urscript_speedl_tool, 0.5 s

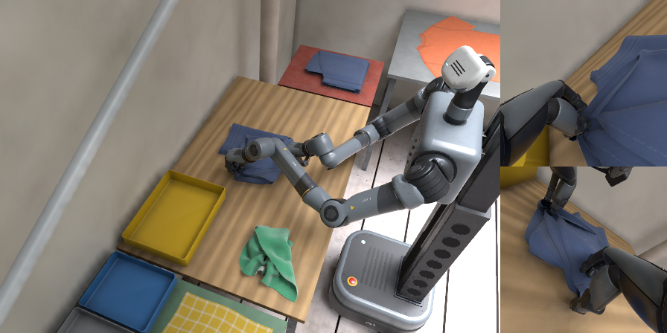R 165 1212 1073, -3 100 3, -73 -5 68, 54, tips 17 11 124, 27 82 125, 6 82 124, -16 82 121. L -57 1200 1046, -6 100 3, 86 7 -50, 0, tips 17 -38 123, 24 -55 124, 6 -54 125, -13 -48 121. Base. Camera 1234, 0 75 66, 100 0 0

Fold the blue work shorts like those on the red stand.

speedl(in_tool([0.000, 0.002, 0.004, 0.00, 0.00, 0.00]), a=5) # right
rq_move(116) # right
set_thumb([0.000, 0.004, -0.001]) # right
set_index([0.000, -0.004, -0.002]) # right
set_middle([0.000, -0.004, 0.000]) # right
set_ring([0.000, -0.005, 0.000]) # right
speedl(in_tool([0.000, 0.000, 0.000, 0.00, 0.00, 0.00]), a=5) # left
rq_move(255) # left
set_thumb([0.000, 0.000, 0.000]) # left
set_index([0.000, 0.000, 0.000]) # left
set_middle([0.000, 0.000, 0.000]) # left
set_ring([0.000, 0.000, 0.000]) # left
set_base([0.000, 0.000, 0.000])
